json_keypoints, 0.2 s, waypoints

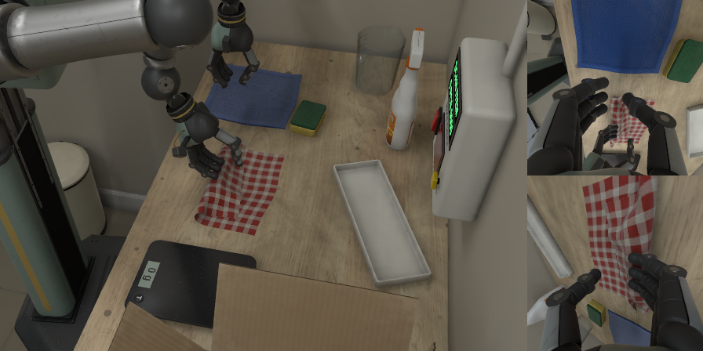R 444 -111 62, 52 -9 -85, -83 15 -53, 40, tips 0 -30 145, 23 27 146, 0 27 146, -23 27 146. L 444 94 141, 0 0 -100, 98 -18 0, 21, tips 0 20 145, 23 -18 147, 0 -18 146, -23 -18 146. Base. Camera 585 -1013 966, -5 69 -72, 100 7 0
{"right": {"points": [381.3, -99.5, 164.2, 468.8, -115.4, 78.2, 419.0, -106.2, 46.6], "thumb": [0.0, -30.1, 144.7], "index": [23.0, 27.2, 145.9], "middle": [0.0, 27.3, 145.9], "ring": [-23.0, 26.9, 146.2]}, "left": {"points": [443.7, 94.2, 261.2, 464.1, 90.5, 141.2, 423.9, 97.7, 141.1], "thumb": [0.0, 20.1, 145.1], "index": [23.0, -18.1, 146.6], "middle": [0.0, -18.4, 146.3], "ring": [-23.0, -18.0, 146.4]}, "base": [0.0, 0.0, 0.000]}

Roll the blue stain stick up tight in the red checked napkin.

{"right": {"points": [386.1, -100.9, 179.2, 476.0, -117.7, 91.2, 403.8, -104.5, 53.6], "thumb": [0.0, -38.1, 144.7], "index": [23.0, 43.6, 146.5], "middle": [0.0, 42.5, 146.5], "ring": [-23.0, 43.0, 146.7]}, "left": {"points": [443.1, 93.5, 261.4, 464.1, 90.2, 141.6, 423.6, 97.3, 141.3], "thumb": [0.0, 20.3, 145.2], "index": [23.0, -17.7, 146.5], "middle": [0.0, -18.9, 146.4]}, "base": [0.1, 0.0, 0.000]}
